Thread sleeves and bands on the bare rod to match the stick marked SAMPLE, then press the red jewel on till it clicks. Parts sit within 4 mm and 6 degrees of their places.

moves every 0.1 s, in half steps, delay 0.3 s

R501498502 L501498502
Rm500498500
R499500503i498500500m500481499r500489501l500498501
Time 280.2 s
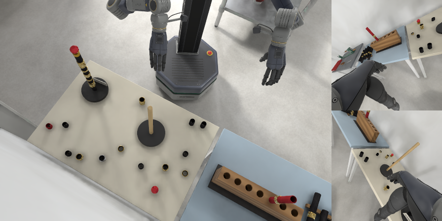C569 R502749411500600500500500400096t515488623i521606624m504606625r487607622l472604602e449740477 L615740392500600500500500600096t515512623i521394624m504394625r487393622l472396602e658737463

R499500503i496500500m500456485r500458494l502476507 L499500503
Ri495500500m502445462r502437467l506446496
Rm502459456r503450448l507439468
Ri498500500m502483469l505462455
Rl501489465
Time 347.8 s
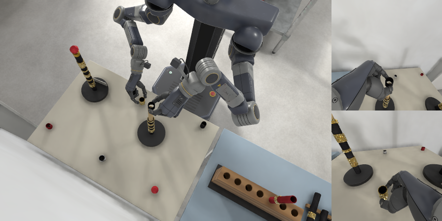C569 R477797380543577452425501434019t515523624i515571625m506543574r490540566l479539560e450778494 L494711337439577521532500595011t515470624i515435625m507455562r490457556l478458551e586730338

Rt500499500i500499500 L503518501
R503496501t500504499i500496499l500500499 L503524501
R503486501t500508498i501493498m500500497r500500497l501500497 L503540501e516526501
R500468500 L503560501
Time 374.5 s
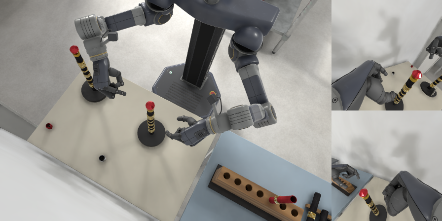C569 R468701344561577479468500405000t521544580i517548625m506543574r490540566l478539560e432722429 L514715319445571544563500578033t515486624i515420625m507457574r490460566l478461559e607737340

hold
hold
hold
hold
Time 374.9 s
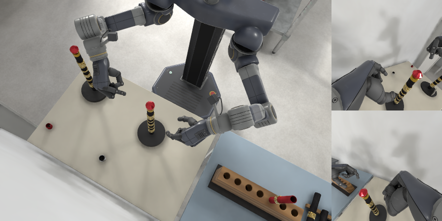C569 R468701344561577479468500405000t521544580i517548625m506543574r490540566l478539560e432722429 L514715319445571544563500578033t515486624i515420625m507457574r490460566l478461559e607737340

hold
hold
hold
hold
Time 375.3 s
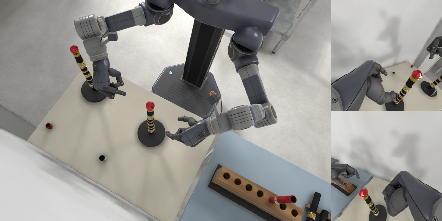C569 R468701344561577479468500405000t521544580i517548625m506543574r490540566l478539560e432722429 L514715319445571544563500578033t515486624i515420625m507457574r490460566l478461559e607737340

done
